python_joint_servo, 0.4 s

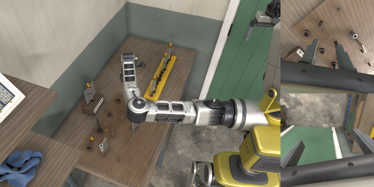R joints 151 -1 -126 59 -23 101 -134, 403 -4 477, 0 0 -100, 0 100 0, 110. L joints 66 104 -64 91 -84 92 -76, 282 593 192, 0 0 -100, -90 -43 0, 42. Torso joints 425. Base. Camera -503 453 1082, 65 7 -76, 11 -99 0
right.servo_j([2.639, -0.021, -2.204, 1.037, -0.393, 1.759, -2.341])
right.gripper.move(0.110)
left.servo_j([1.146, 1.815, -1.123, 1.586, -1.467, 1.603, -1.327])
left.gripper.move(0.042)
torso.move(0.425)
base.move(0.000, 0.000, 0.000)

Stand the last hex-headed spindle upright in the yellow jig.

right.servo_j([2.639, -0.021, -2.205, 1.043, -0.394, 1.754, -2.340])
left.servo_j([1.145, 1.989, -1.277, 1.417, -1.385, 1.505, -1.234])
torso.move(0.427)
